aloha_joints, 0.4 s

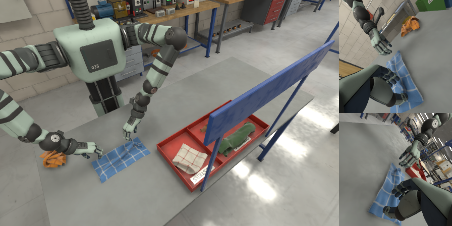R joints 122 35 -3 117 -21 -10 -104, 381 -217 69, 0 0 -100, 25 97 0, 34, tips 13 16 104, 17 62 105, 3 63 105, -11 64 102. L joints 106 13 38 117 3 16 -76, 375 -20 70, 0 -1 -100, -29 96 -1, 34, tips 13 -16 105, 18 -62 106, 3 -63 106, -10 -63 103. Torso joints 835. Base. Camera 922 -155 770, -58 39 -72, 57 82 -1
[1.855, 0.232, 0.659, 2.037, 0.061, 0.280, -1.329, 0.42, 0.013, -0.016, 0.105, 0.018, -0.062, 0.106, 0.003, -0.063, 0.106, -0.010, -0.063, 0.103, 2.126, 0.606, -0.052, 2.042, -0.364, -0.175, -1.823, 0.43, 0.013, 0.016, 0.104, 0.017, 0.062, 0.105, 0.003, 0.063, 0.105, -0.011, 0.064, 0.102, 0.835, 0.000, 0.000, 0.000]

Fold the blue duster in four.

[1.852, 0.225, 0.640, 1.959, 0.023, 0.071, -1.521, 0.42, 0.013, -0.016, 0.105, 0.018, -0.063, 0.106, 0.003, -0.063, 0.106, -0.010, -0.064, 0.103, 2.095, 0.536, -0.047, 1.955, -0.377, -0.350, -1.936, 0.43, 0.013, 0.015, 0.104, 0.018, 0.063, 0.105, 0.003, 0.063, 0.105, -0.011, 0.063, 0.102, 0.835, 0.000, 0.000, 0.000]
